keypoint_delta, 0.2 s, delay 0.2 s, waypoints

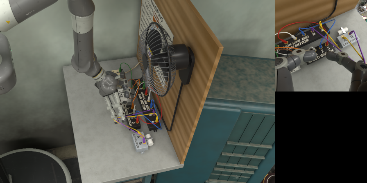R 25 1064 940, 66 74 -8, -21 8 -97, 20, tips 0 -23 157, 30 125 157, 0 21 160, -30 108 170. Base. Camera 1211, 5 73 68, 100 -7 0

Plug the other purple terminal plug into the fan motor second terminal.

R507489504494506478491502487t500499500i500501500m500500500r500526475 B500500500
